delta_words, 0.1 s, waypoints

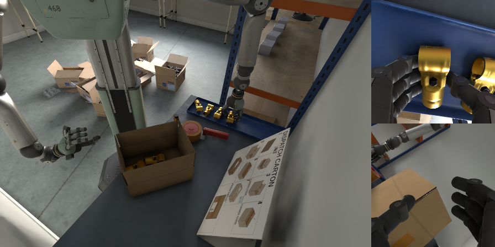R -373 629 519, 88 -46 9, -37 -81 -46, 50, tips 0 -34 145, 23 33 146, 0 33 147, -23 33 147. L 282 752 787, -1 100 0, -94 -1 34, 26, tips 0 23 144, 23 -18 147, 0 -21 146, -23 -19 147. Base. Camera 776, 3 72 70, 100 -4 0

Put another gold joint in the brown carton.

R left 1 open 2t500500500i500500500m500501500r500500500 L up 30 tipaway 0 close 15t500480493i500512495m500511497r500513496 B500500500
